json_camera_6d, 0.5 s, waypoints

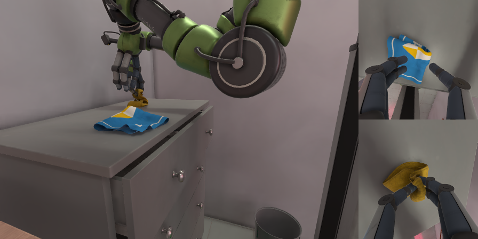R -198 -129 870, 13 84 53, 43 -53 73, 0, tips 0 -10 145, 12 6 147, -12 6 147. L -152 -106 549, -15 94 30, 22 -26 94, 45, tips 0 31 146, 12 -30 147, -12 -31 147. Base. Camera 328, -2 -97 -24
{"right": {"position": [-0.198, -0.129, 0.870], "rotation": [-0.893, -0.129, 0.431, 0.430, -0.528, 0.732], "gripper": 0.000, "thumb": [0.000, -0.010, 0.145], "index": [0.012, 0.006, 0.147], "middle": [-0.012, 0.006, 0.147]}, "left": {"position": [-0.152, -0.106, 0.549], "rotation": [-0.965, -0.205, 0.166, 0.218, -0.263, 0.940], "gripper": 0.045, "thumb": [0.000, 0.031, 0.146], "index": [0.012, -0.030, 0.147], "middle": [-0.012, -0.031, 0.147]}, "base": [0.000, 0.000, 0.000]}

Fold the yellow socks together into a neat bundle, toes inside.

{"right": {"position": [-0.208, -0.106, 0.850], "rotation": [-0.900, -0.135, 0.416, 0.408, -0.599, 0.689], "gripper": 0.000, "thumb": [0.000, 0.000, 0.141], "index": [0.012, -0.003, 0.143], "middle": [-0.012, -0.003, 0.143]}, "left": {"position": [-0.152, -0.106, 0.549], "rotation": [-0.967, -0.201, 0.158, 0.209, -0.266, 0.941], "gripper": 0.045, "thumb": [0.000, 0.031, 0.146], "index": [0.012, -0.030, 0.147], "middle": [-0.012, -0.031, 0.147]}, "base": [-0.001, -0.001, 0.000]}
